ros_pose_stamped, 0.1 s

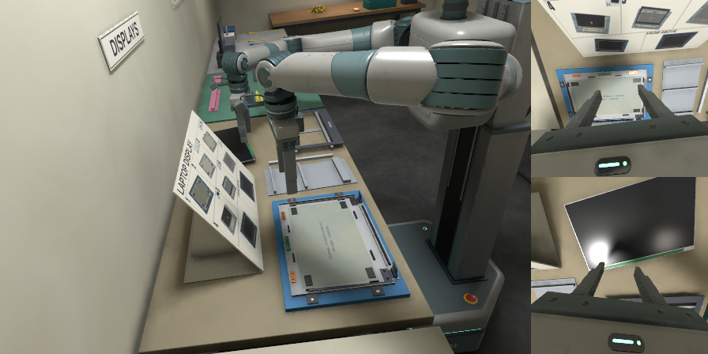R 682 -146 76, 0 0 -100, -19 -98 0, 71. L 575 325 177, 0 -1 -100, 9 -100 1, 86. Base. Camera 620 1050 660, 1 -84 -55, -99 6 -11
right_pose: {position: {x: 0.6823, y: -0.1461, z: 0.0761}, orientation: {x: -0.996, y: 0.094, z: 0.001, w: 0.001}}
right_gripper: {position: 0.0705}
left_pose: {position: {x: 0.5748, y: 0.3251, z: 0.1775}, orientation: {x: 0.999, y: 0.045, z: -0.002, w: 0.004}}
left_gripper: {position: 0.0859}
base: {forward: 0.0000, left: 0.0000, turn_left: 0.000}

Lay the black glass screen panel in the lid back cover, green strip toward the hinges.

right_pose: {position: {x: 0.7027, y: -0.1736, z: 0.0740}, orientation: {x: -0.998, y: 0.059, z: -0.001, w: 0.011}}
right_gripper: {position: 0.0945}
left_pose: {position: {x: 0.5947, y: 0.2513, z: 0.1598}, orientation: {x: 0.999, y: 0.053, z: -0.001, w: 0.008}}
left_gripper: {position: 0.0949}
base: {forward: 0.0000, left: -0.0001, turn_left: 0.000}
